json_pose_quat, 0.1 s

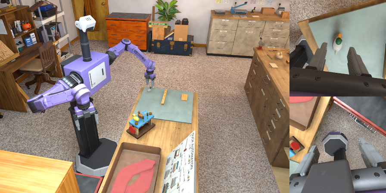R 418 -481 334, 0 0 -100, -57 -82 0, 94. L 366 439 84, 0 0 -100, 98 -18 0, 48. Base. Camera 1115 -1151 1130, -37 74 -56, 89 45 -1
{"right": {"position": [0.418, -0.481, 0.334], "rotation": [0.001, -0.955, 0.298, 0.000], "gripper": 0.094}, "left": {"position": [0.366, 0.439, 0.084], "rotation": [0.000, -0.768, -0.640, -0.001], "gripper": 0.048}, "base": [0.000, 0.000, 0.000]}

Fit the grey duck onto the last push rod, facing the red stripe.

{"left": {"position": [0.367, 0.438, 0.063]}}
